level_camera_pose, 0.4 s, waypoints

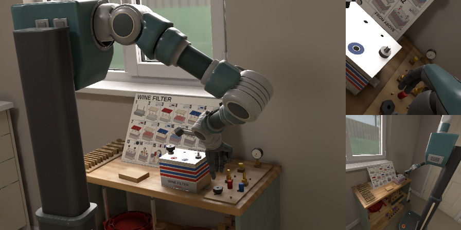R 103 614 1414, 1 100 0, 41 -1 91, 41, tips 15 19 125, 24 75 126, 6 75 126, -10 41 66, -21 39 59. Base. Camera 701, -2 27 96, 100 7 0
R526653604501600500541499591041t500500500i500500500m500500500r500500500l500500500 B500500500

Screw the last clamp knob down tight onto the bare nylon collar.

R527663601501600500531499595042r500500499l500499501
